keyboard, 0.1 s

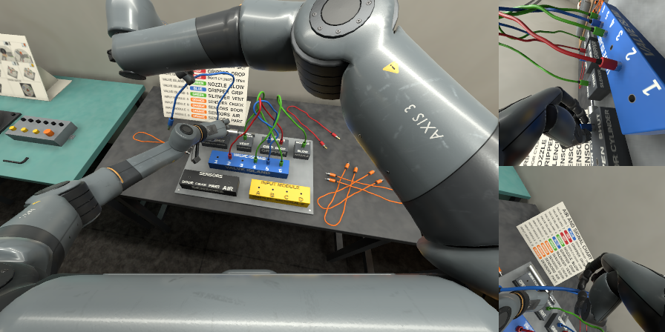R -157 335 511, 34 94 1, -2 -1 100, 0, tips 17 35 108, 24 51 109, 6 45 63, -14 42 56. L -126 632 571, -6 77 64, -94 17 -28, 11, tips 16 -31 125, 24 -57 123, 6 -61 124, -16 -82 121. Base. Head 0 57. Camera 716, 0 84 54, 100 0 0

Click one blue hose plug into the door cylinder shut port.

L> r5 s5 z6 thumb 0 3 0 index 1 -5 0 middle 0 -4 0 ring -1 -3 0
